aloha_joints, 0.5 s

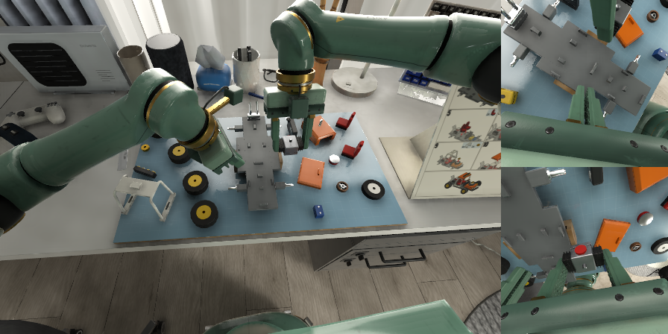R joints 106 32 -95 91 -112 118 22, 501 -149 93, -35 1 -94, -5 -100 1, 55. L joints 78 23 -69 111 -142 95 -24, 488 -27 77, 11 -45 -89, -97 -25 0, 4. Torso joints 180. Base. Head -9 56. Camera 211 -12 459, 55 -9 -83, -16 -99 0
[1.369, 0.393, -1.201, 1.934, -2.484, 1.663, -0.416, 0.03, 1.848, 0.555, -1.650, 1.582, -1.953, 2.052, 0.389, 0.50, 0.180, 0.000, 0.000, 0.000, -0.163, 0.977]

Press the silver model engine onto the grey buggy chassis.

[1.293, 0.345, -1.204, 1.982, -2.618, 1.598, -0.248, 0.06, 1.858, 0.152, -1.732, 0.869, -1.931, 2.094, 0.087, 0.41, 0.180, 0.000, 0.000, 0.000, -0.162, 0.977]
